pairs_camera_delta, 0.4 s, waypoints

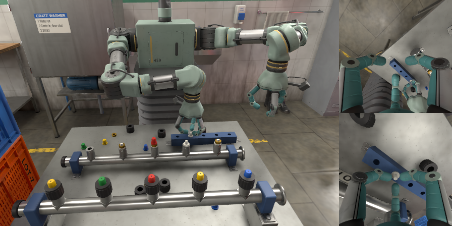R 87 81 876, 1 87 49, 98 -11 17, 21, tips 0 -18 133, 17 9 132, -16 9 133. L 340 -7 750, 1 87 49, -13 48 -86, 46, tips 0 31 134, 27 -15 133, -26 -15 133. Base. Camera 549, -1 -87 -49

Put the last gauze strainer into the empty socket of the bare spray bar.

R: position x=+1 y=+11 z=+6 rotation rx=-0.1 ry=+0.0 rz=-0.1 grip=-12 thumb thumb_x=+0 thumb_y=+6 thumb_z=+0 index index_x=-6 index_y=-3 index_z=+0 middle middle_x=+7 middle_y=-4 middle_z=+0 | L: position x=+0 y=+0 z=+0 rotation rx=+0.0 ry=+0.0 rz=-0.1 grip=+3 thumb thumb_x=+0 thumb_y=+1 thumb_z=+0 index index_x=+2 index_y=-1 index_z=+0 middle middle_x=-1 middle_y=-1 middle_z=+0
